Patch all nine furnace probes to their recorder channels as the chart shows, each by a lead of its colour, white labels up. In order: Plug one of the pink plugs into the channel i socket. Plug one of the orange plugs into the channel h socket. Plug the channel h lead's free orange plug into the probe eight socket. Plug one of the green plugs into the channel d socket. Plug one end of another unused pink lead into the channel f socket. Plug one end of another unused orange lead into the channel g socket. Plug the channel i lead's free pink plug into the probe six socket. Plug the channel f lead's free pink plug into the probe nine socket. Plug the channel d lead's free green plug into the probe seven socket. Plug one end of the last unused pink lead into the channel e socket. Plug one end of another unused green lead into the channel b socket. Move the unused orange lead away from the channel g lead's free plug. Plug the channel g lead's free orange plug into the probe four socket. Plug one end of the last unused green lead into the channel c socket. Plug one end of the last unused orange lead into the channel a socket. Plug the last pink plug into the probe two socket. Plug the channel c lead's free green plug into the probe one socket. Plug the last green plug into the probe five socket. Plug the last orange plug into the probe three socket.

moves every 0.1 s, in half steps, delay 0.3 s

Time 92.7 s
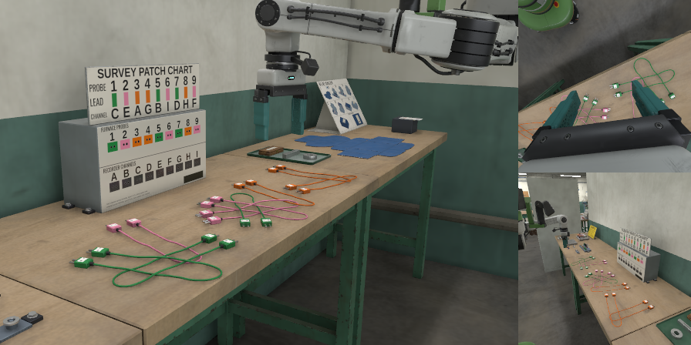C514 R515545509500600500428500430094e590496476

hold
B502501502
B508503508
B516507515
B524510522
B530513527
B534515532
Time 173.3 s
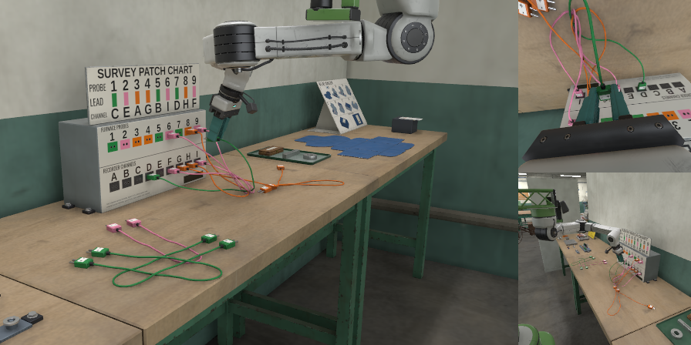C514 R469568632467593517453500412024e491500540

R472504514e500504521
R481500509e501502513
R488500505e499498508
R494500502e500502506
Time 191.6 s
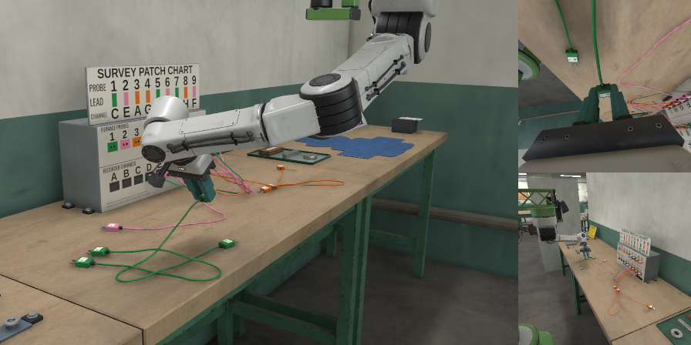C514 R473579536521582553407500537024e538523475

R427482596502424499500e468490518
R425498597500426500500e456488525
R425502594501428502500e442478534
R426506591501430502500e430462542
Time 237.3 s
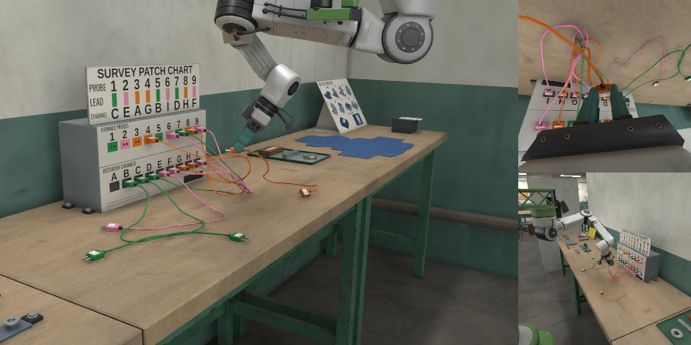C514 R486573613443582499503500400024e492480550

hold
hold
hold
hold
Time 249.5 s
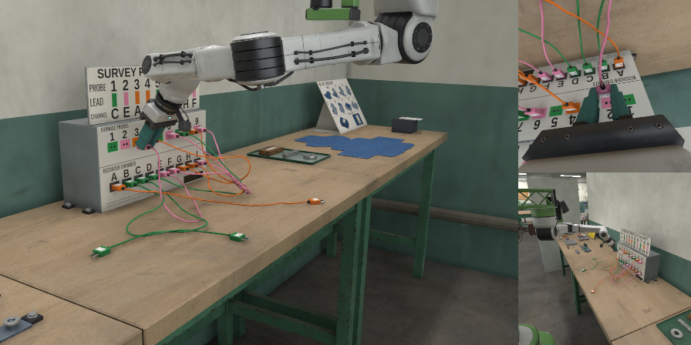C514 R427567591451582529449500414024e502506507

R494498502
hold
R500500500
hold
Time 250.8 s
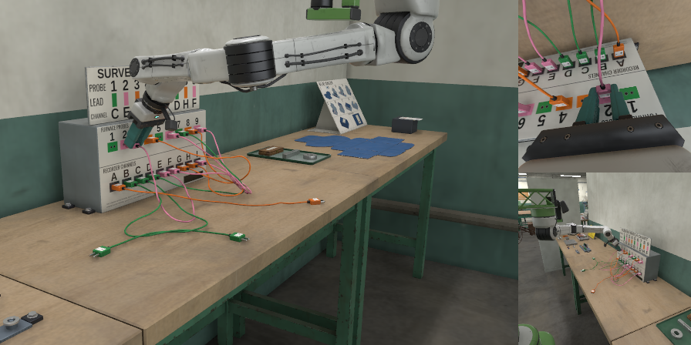C514 R418567596451582530448500414024e499508515

R482500510
R484500509
R493500504
R502500499e504496489
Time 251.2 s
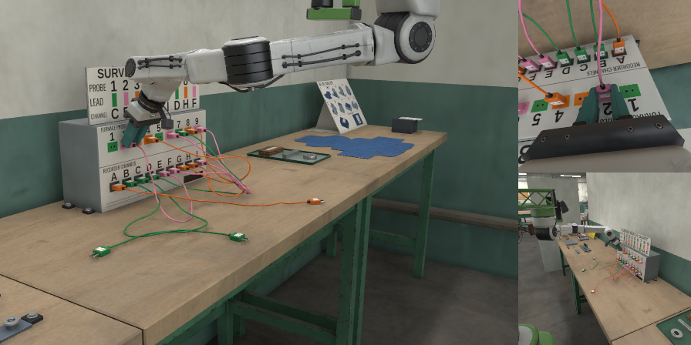C514 R416567597452583529449500414024e498509518

R503500497503500503500
hold
hold
R503500500500500500510
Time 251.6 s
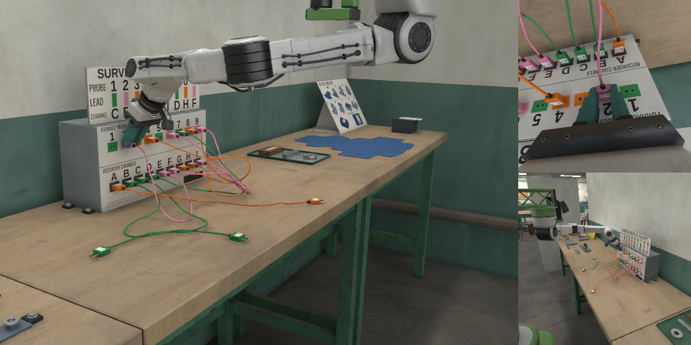C514 R416568597451582529449500414024e498508517

hold
hold
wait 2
R502498499
R512490490
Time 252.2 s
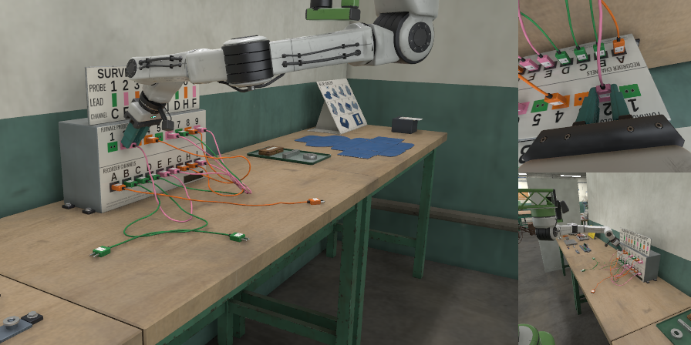C514 R416568597450582529449500414026e498508517

R534474475
R548470445500490500500e530500437
R547482411500474500500e544504419
R532508385500456500500
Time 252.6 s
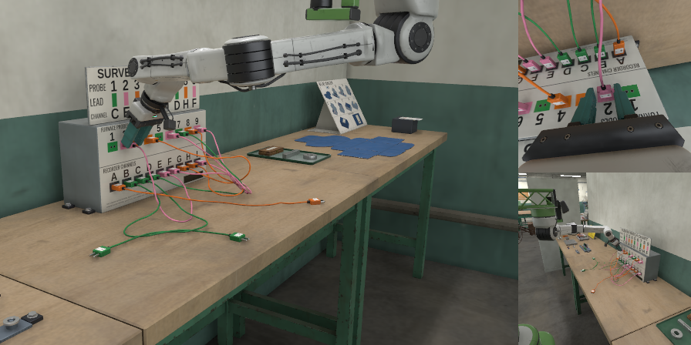C514 R419566595450582529449500414034e499508515

R510534375500442500500
R493554373500432497508
R485562373499424498500e515526487
R483562371500422500500e507528499
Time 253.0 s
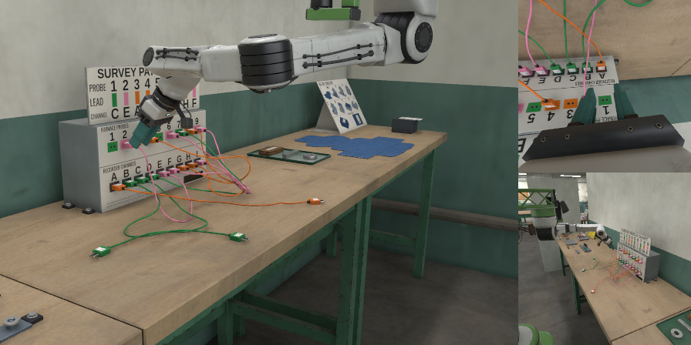C514 R427565576445581517470500405034e507507500

R485562373500420500500e504528505
R489562372499422498500e502530509
R492562375499426498500e498530515
R494558378498432501500
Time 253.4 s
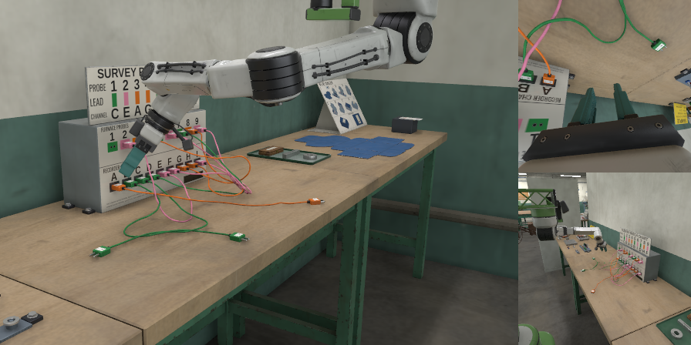C514 R424578548444582487524501403035e511513496

R500552384498442501500
R504546407500458500500
R504542441500476500500
R503532473500490500500
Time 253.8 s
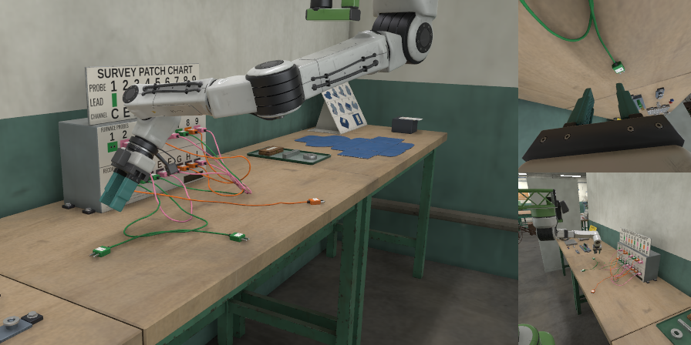C514 R422592519460582458573500431042e512522499

R502518490
hold
R500500500
R500500500
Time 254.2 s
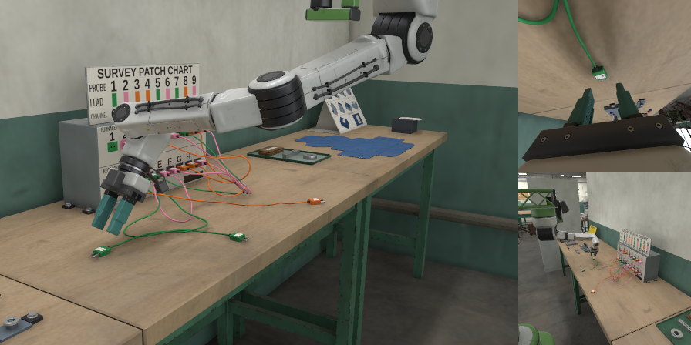C514 R423599511466582454580500440042e512525500

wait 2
R494516502500488500500
R490532504500476500500
R491540505499476498500e469510556
R496534501497482500468
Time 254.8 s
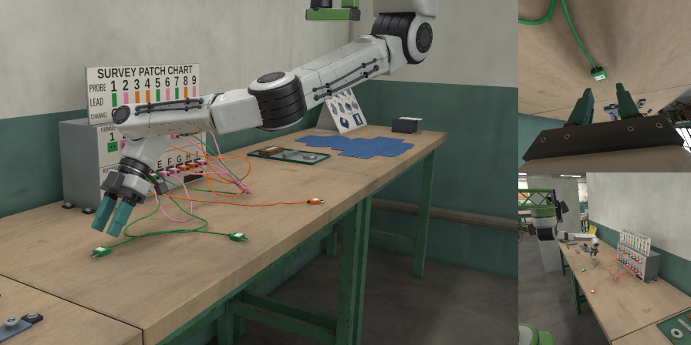C514 R422599510466582454581500441042e513526500

R497526500498490501500
R498520501
R500510500
hold
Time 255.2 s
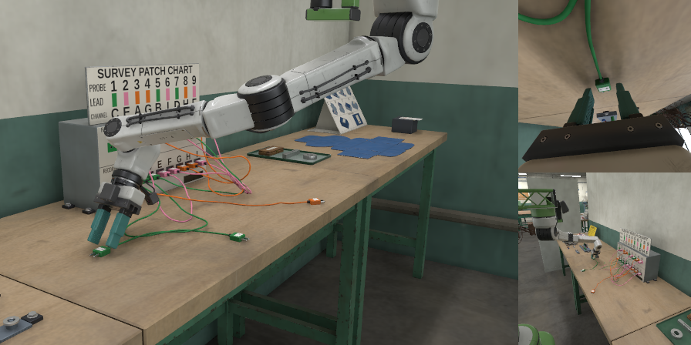C514 R421608511474582448589500455042e507529511

hold
R500500500500500500490
R500500500500500500490
R500500500500500500490
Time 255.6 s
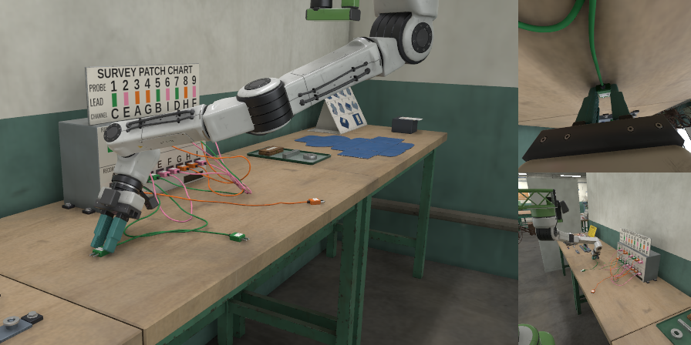C514 R421609511474582448589500455024e507529512

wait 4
R500470500500504500500
R500438503500510500500
R498408510502526499500
R500396524502544499500e526450430
R504396550500558500500e526442432
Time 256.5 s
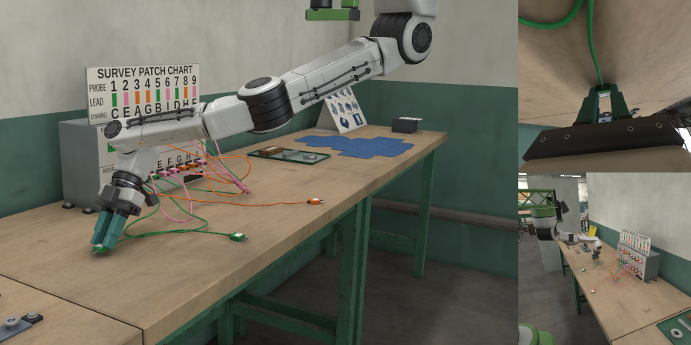C514 R420605511473581449588500453024e507529510

R509410574500568500500e524450445
R513434597500572500500e520466462
R517452607502574499500e515476474
R519466616502574499500e508484485
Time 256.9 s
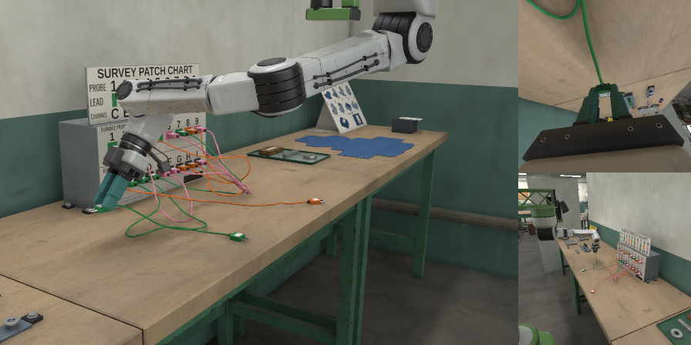C514 R421584519457582461567500426024e512519497

R520470618500574500500e503486492
R521472622500574500500e497488500
R521472625502574499500e489488509
R511474626502570499500e477490525
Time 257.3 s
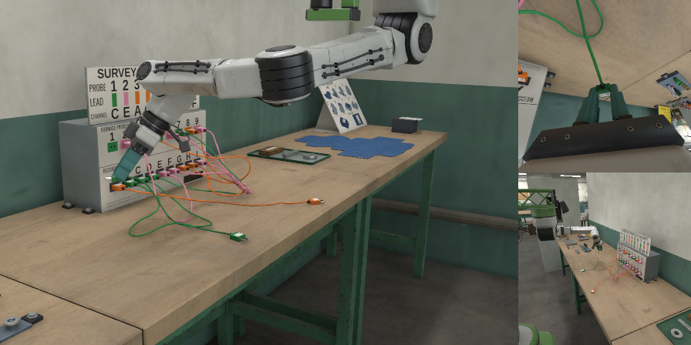C514 R425574545443582492512499401024e515512490

R496474620503562500500e468494539
R473482597501546502500
R457490569501532502500
R456496544500516500500
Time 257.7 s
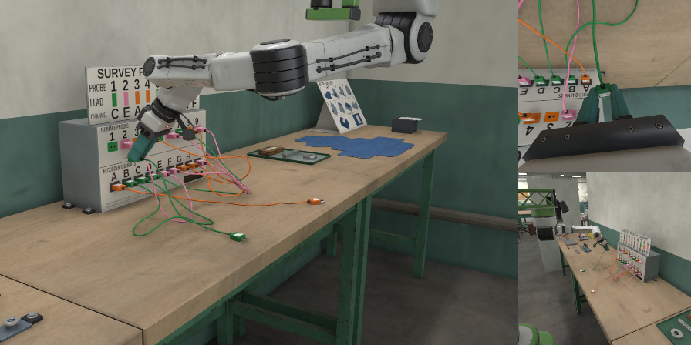C514 R428569568446582518467499405024e513510493

R463498527500506500500
R473500518
R481500511
R488498505
